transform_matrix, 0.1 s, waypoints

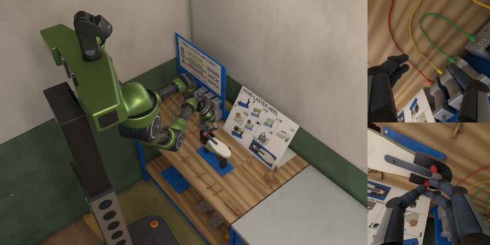R 559 80 977, 7 1 -100, -55 84 -3, 0, tips 0 -13 144, 12 8 147, -12 -4 143. L 599 350 960, -6 7 -100, 79 62 0, 80, tips 0 49 146, 12 -48 147, -12 -48 147. Base. Camera -202 -1108 2506, 32 62 -72, 86 -51 -6
right matrix: -0.834 -0.547 0.069 0.559 -0.548 0.836 0.014 0.080 -0.066 -0.026 -0.998 0.977; gripper: 0.000; thumb: 0.000 -0.013 0.144; index: 0.012 0.008 0.147; middle: -0.012 -0.004 0.143
left matrix: -0.617 0.785 -0.057 0.599 0.782 0.619 0.067 0.350 0.088 -0.003 -0.996 0.960; gripper: 0.080; thumb: 0.000 0.049 0.146; index: 0.012 -0.048 0.147; middle: -0.012 -0.048 0.147
base: 0.000 0.000 0.000

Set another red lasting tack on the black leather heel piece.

right matrix: -0.836 -0.547 0.042 0.560 -0.539 0.834 0.123 0.078 -0.103 0.080 -0.992 0.978; thumb: 0.000 -0.011 0.143; index: 0.012 0.004 0.145
left matrix: -0.613 0.788 -0.056 0.599 0.785 0.615 0.069 0.350 0.089 -0.002 -0.996 0.960; thumb: 0.000 0.049 0.145; index: 0.012 -0.048 0.146
